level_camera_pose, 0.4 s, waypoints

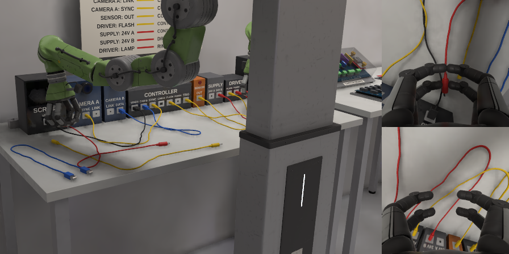R 260 477 1933, 0 100 0, -48 0 -88, 40, tips 18 -28 131, 18 28 130, -18 28 131, -18 -28 131. L -394 501 1546, 17 98 -9, -48 0 -88, 0, tips 18 8 130, 18 -5 130, -18 -12 130, -18 13 130. Base. Camera 551, 1 30 95, 100 -2 0
R565619733500600500452500412040t500500500i500500500m500500500r500500500 L402625637517598491452500412000t500500500i500500500m500500500r500500500 B500500500

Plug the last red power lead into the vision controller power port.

R565619733500600500452500412041 L414619641503600496413500451000t500499500i500502498m500503499r500497499
